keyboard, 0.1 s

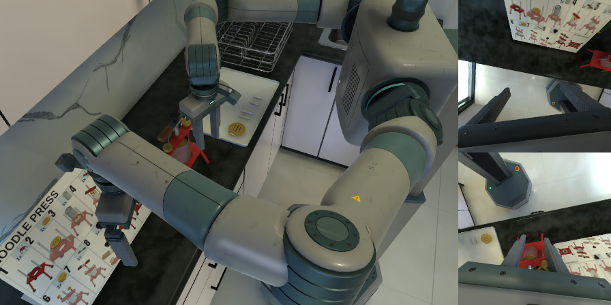R -58 742 660, 0 100 0, -68 0 -73, 46. L -183 661 347, 0 100 0, 6 0 100, 128. Camera 1891, 0 77 64, 100 0 0

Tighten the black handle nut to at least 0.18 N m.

R> d1 s1
